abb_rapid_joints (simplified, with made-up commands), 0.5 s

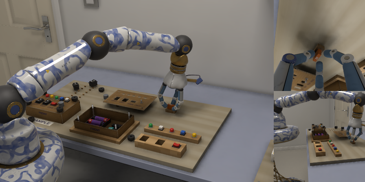R joints 16 70 -38 44 43 83 136, 604 -266 52, -5 18 -98, -100 -1 5, 26, tips 0 -21 147, 18 10 147, -18 11 147. Torso joints 534. Base. Camera -592 -832 766, 77 46 -44, 48 -87 -7
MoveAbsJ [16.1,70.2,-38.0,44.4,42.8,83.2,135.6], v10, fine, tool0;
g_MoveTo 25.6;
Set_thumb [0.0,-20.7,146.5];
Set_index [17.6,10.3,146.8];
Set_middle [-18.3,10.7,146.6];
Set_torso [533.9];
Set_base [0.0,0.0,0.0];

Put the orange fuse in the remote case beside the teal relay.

g_MoveTo 6.9;
Set_thumb [0.0,-11.3,146.6];
Set_index [8.5,4.8,147.0];
Set_middle [-9.8,6.3,146.8];
